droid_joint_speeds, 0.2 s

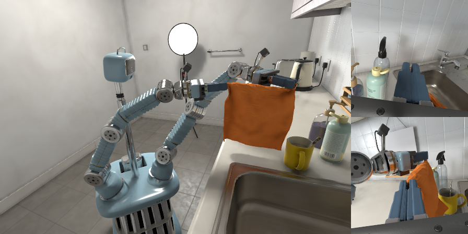R joints -62 43 -1 36 9 27 163, 426 358 1169, 41 91 3, 91 -41 0, 3. L joints 49 13 53 36 -25 47 167, 564 538 1176, 97 22 -11, 22 -97 0, 3. Torso joints 252. Camera 1012 -50 1350, -87 30 -39, 36 93 -7

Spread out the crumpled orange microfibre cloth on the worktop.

[0.00, 0.03, 0.00, -0.06, 0.00, 0.03, 0.00, 0.96, 0.00, 0.00, 0.00, 0.00, 0.00, 0.00, 0.00, 0.96, 0.000]
